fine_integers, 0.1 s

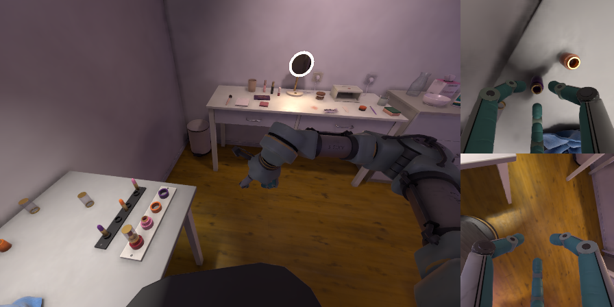R 490 -141 150, 39 7 -92, 43 -90 11, 49, tips 0 -33 146, 28 16 146, -28 17 146. L 370 704 62, 0 0 -100, 76 -65 0, 42, tips 0 29 146, 25 -15 146, -25 -15 146. Base. Camera 110 -9 587, 77 -10 -63, -13 -99 0
48980,-14121,15019,29705,7115,6367,4886,0,-3285,14612,2763,1601,14605,-2798,1656,14639,37007,70441,6205,-28495,-13210,-36,4249,0,2924,14625,2527,-1469,14640,-2528,-1473,14645,0,0,0

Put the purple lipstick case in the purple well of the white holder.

48994,-14103,15011,29704,7117,6368,4934,0,-3255,14601,2817,1610,14601,-2899,1687,14635,36926,70403,4382,-28495,-13225,-33,4267,0,2933,14624,2539,-1467,14635,-2533,-1486,14640,2,-2,-1
